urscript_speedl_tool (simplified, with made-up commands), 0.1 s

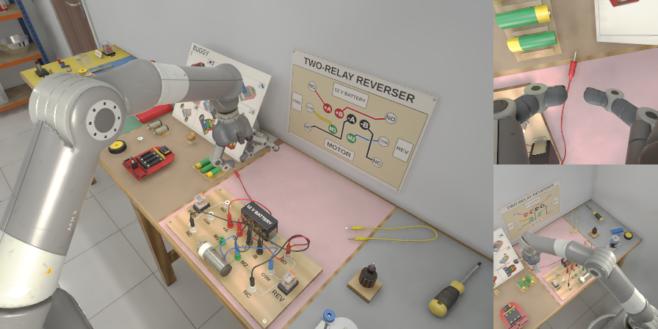R -51 642 744, 9 99 5, 85 -10 51, 19, tips 0 -23 158, 30 125 157, 0 20 160, -30 125 157. Base. Camera 1553, -2 66 75, 100 3 0

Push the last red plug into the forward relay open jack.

speedl(in_tool([0.004, -0.004, 0.062, 0.00, 0.00, 0.00]), a=5)
rq_move(223)
set_thumb([0.000, 0.000, 0.000])
set_index([0.000, 0.000, 0.000])
set_middle([0.000, 0.000, 0.000])
set_ring([0.000, 0.000, 0.000])
set_base([0.000, 0.000, 0.00])
